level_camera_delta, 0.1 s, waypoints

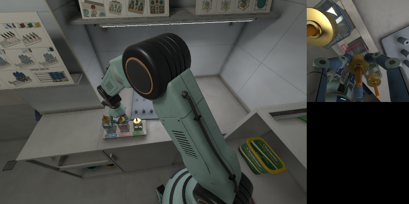R -194 600 367, 1 100 -1, 83 0 56, 32, tips 0 -22 146, 21 12 146, -21 14 146. Base. Camera 1561, 0 76 65, 100 0 0

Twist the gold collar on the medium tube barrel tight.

R500500500500501500485t500510496i487492494m513492494 B500500500
